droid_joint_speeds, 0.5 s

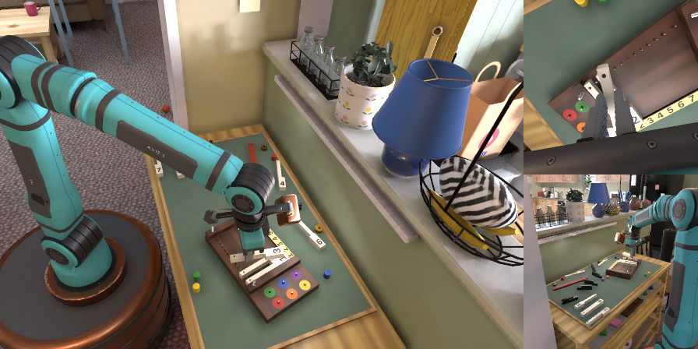R joints 1 1 109 0 70 -32, 651 -8 111, 1 0 -100, -51 86 0, 11. Camera 805 -502 863, -19 70 -68, 95 31 5

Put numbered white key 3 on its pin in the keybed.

[-0.07, 0.00, 0.05, 0.00, -0.05, -0.52, 0.93]
